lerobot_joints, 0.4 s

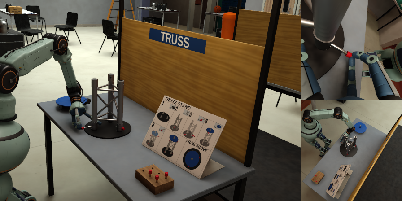R joints -22 62 84 -38 77 -115, 389 23 754, -35 -75 -57, -93 33 14, 73, tips 0 -114 125, 9 5 147, -8 5 147. Torso joints 258. Base. Camera -548 -1309 1484, 70 63 -33, 68 -73 6
{"j1.pos": -21.6, "j2.pos": 62.2, "j3.pos": 84.2, "j4.pos": -38.0, "j5.pos": 77.1, "j6.pos": -115.3, "grip.pos": 52, "thumb_x.pos": 0.0, "thumb_y.pos": -114.2, "thumb_z.pos": 125.5, "index_x.pos": 8.8, "index_y.pos": 5.0, "index_z.pos": 147.2, "middle_x.pos": -8.3, "middle_y.pos": 4.9, "middle_z.pos": 147.0, "t1.pos": 257.8, "forward.pos": 0.0, "left.pos": 0.0, "turn_left.pos": 0.0}

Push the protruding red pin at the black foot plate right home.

{"j1.pos": -21.4, "j2.pos": 62.3, "j3.pos": 84.5, "j4.pos": -38.2, "j5.pos": 76.7, "j6.pos": -115.2, "grip.pos": 52, "thumb_x.pos": 0.0, "thumb_y.pos": -114.8, "thumb_z.pos": 123.9, "index_x.pos": 8.8, "index_y.pos": 5.1, "index_z.pos": 147.2, "middle_x.pos": -9.2, "middle_y.pos": 5.1, "middle_z.pos": 146.0, "t1.pos": 257.8, "forward.pos": 0.0, "left.pos": 0.0, "turn_left.pos": 0.0}
